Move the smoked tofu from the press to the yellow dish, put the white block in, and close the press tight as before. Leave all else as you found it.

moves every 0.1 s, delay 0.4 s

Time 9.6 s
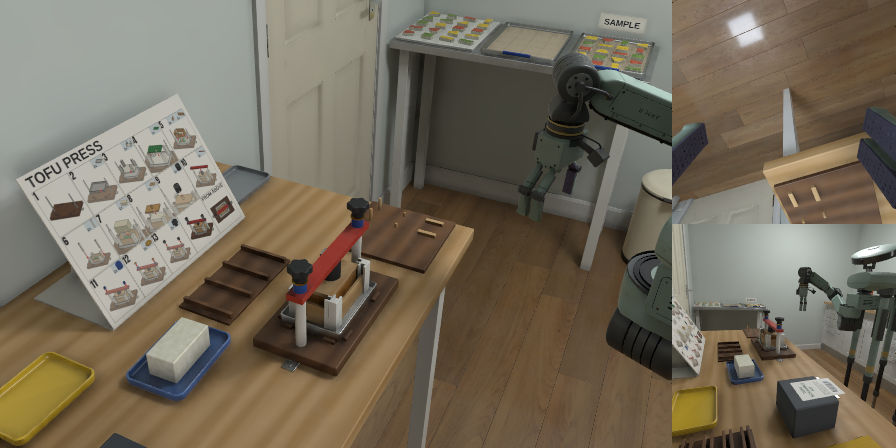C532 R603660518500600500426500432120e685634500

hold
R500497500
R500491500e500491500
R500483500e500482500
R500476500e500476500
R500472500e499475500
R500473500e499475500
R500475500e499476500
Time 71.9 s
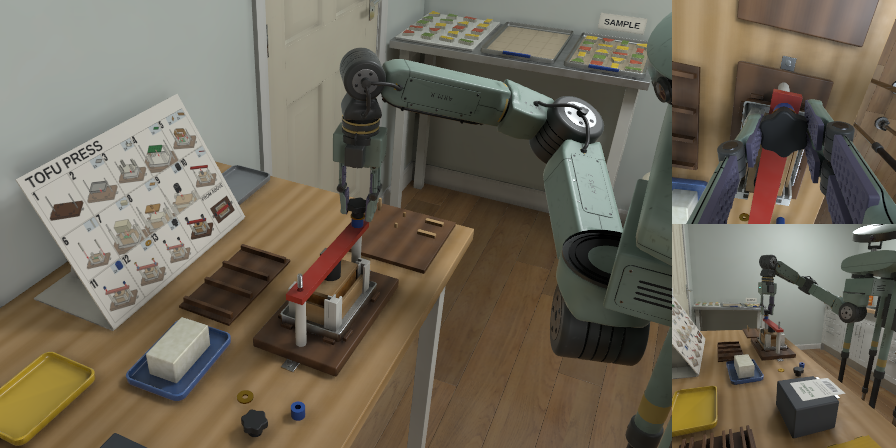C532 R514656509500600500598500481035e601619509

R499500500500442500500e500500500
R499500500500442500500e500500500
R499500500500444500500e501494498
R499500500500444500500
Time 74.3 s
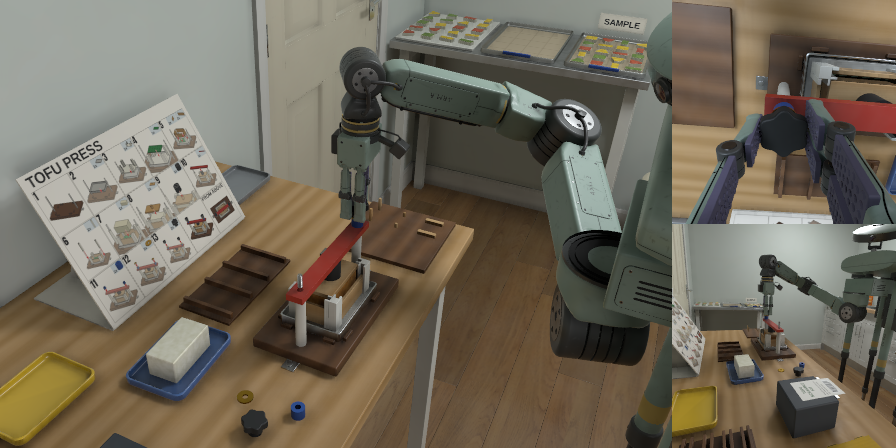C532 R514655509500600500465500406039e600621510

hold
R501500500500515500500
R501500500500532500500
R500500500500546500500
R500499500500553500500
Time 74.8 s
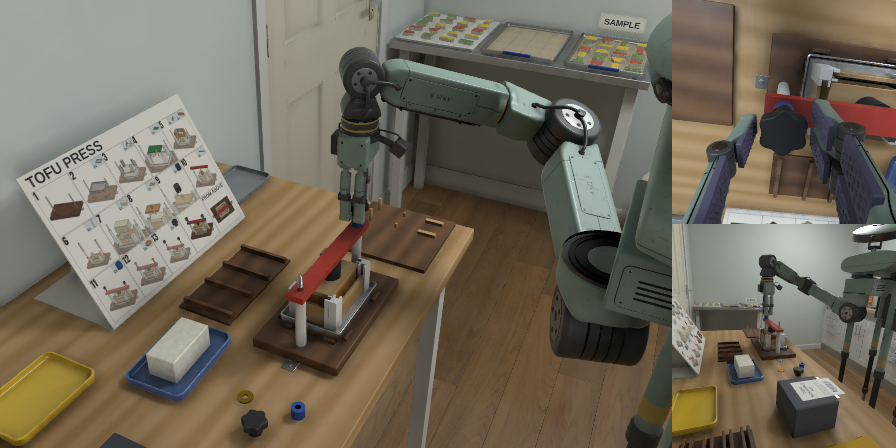C532 R514655509500600500466500406047e600621510

R500499500500556500500e505478490
R500500500500557500500e504486494
R500500500500558500500e502493497
R500500500500557500500e501501500
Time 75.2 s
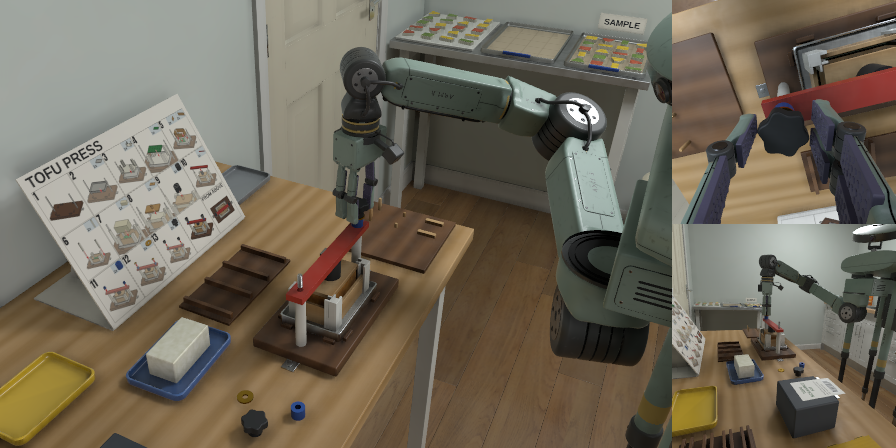C532 R514655509500600500426500432047e601617509

R500500500500557500500e501499499
R500500500500556500500e500501500
R500500500500557500500e500498499
R500500500500557500500e500500500
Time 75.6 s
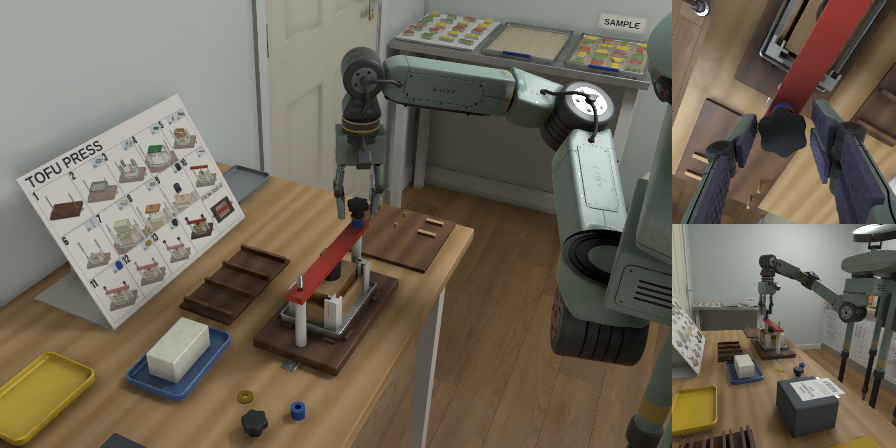C532 R514655509500600500400500507047e603612506

R500500500500558500500e500499500
R500500500500557500500e499504502
R500500500500556500500e500500500
R500500500500556500500e499502501
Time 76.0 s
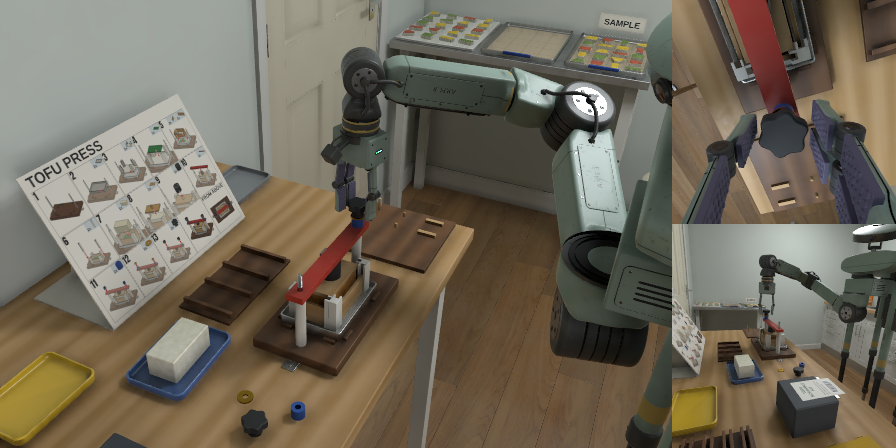C532 R514655509500600500436500577047e603611506

R501500500500557500500e500497499
R500500500500557500500e500502501
R500500500500557500500e500497499
R500500500500557500500e499502501
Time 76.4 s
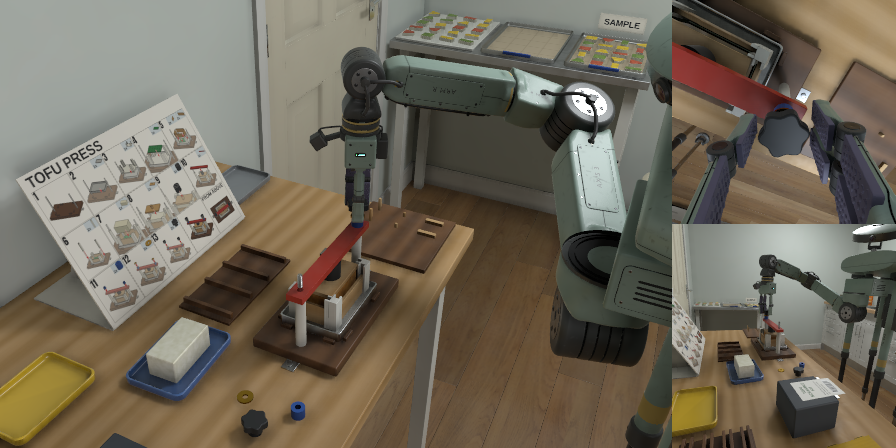C532 R514655509500600500502500600047e603612506

R501500500500557500500e500497498
R500500500500557500500e500502501
R500500500500558500500e500497499
R500500500500557500500e499502501
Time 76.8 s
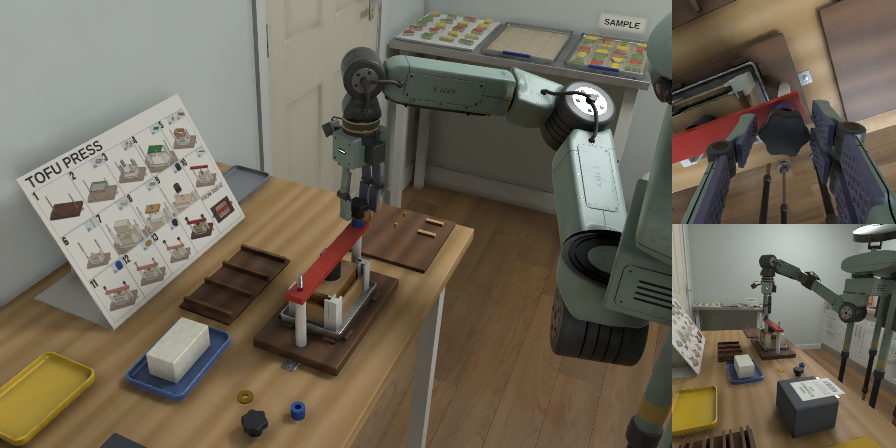C532 R514655509500600500580500560047e603611506

R500500500500557500500e500501500
R500500500500555500500e499504502
R500500501500542500500
R500500500500527500500
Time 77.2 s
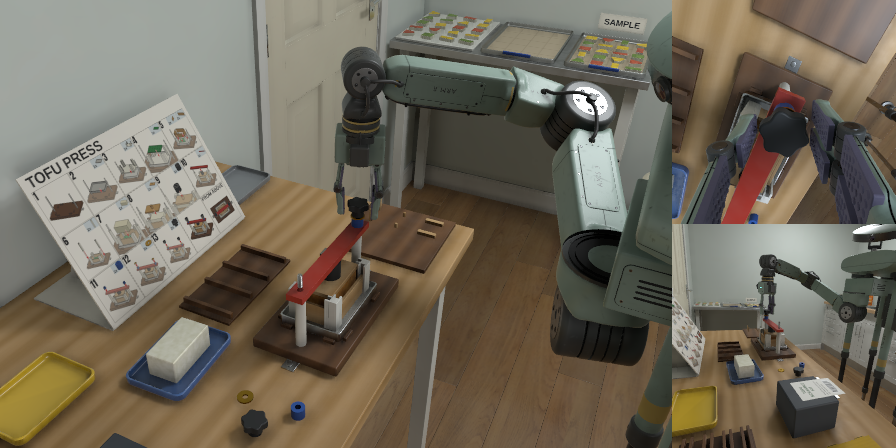C532 R514655509500600500599500483047e603611506

R500500500500514500500
hold
hold
R500500500500500500479
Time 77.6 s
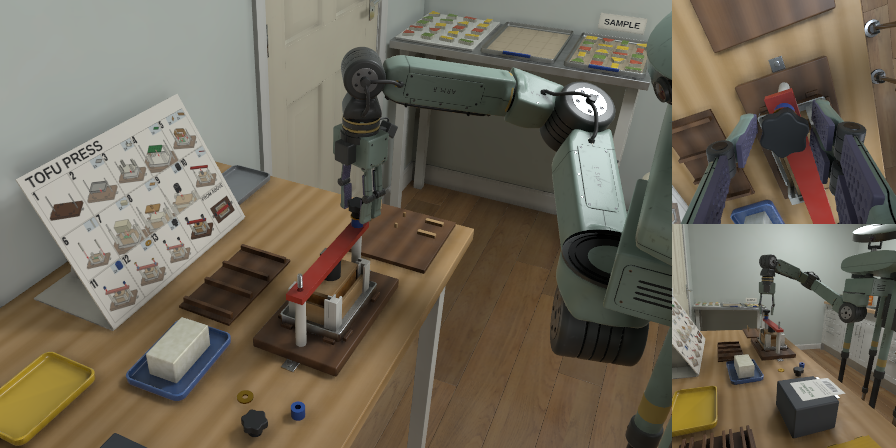C532 R514655510500600500566500425047e603612506

hold
hold
hold
hold
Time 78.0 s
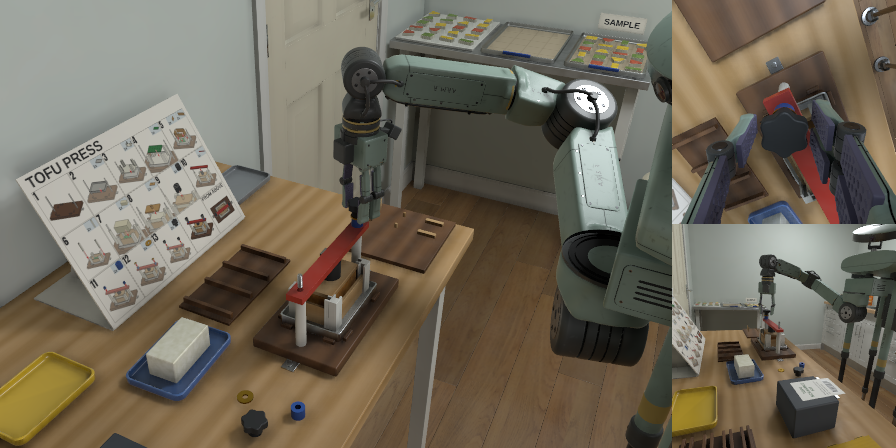C532 R514655510500600500560500420047e603610505

hold
hold
hold
R500500501500484500500
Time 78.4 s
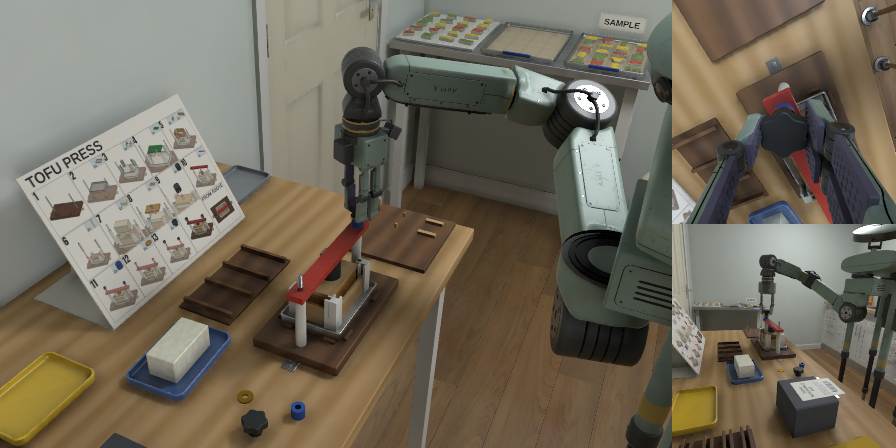C532 R514655509500600500560500420035e603610505

R500500501500467500500e497515507
R500500500500454500500
R500500500500447500500
R500500500500444500500
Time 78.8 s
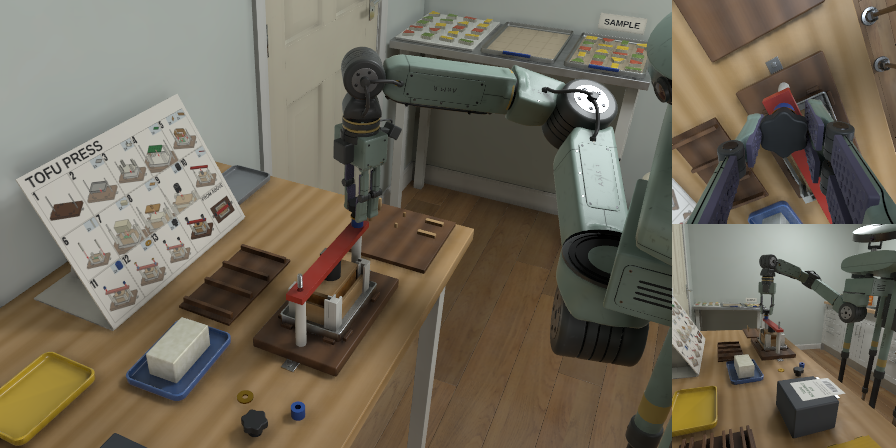C532 R514655509500600500561500421035e603610505

R500500500500443500500e497511505
R500500500500443500500e498505502
R500500500500443500500e500503501
R500500500500442500500e500500500
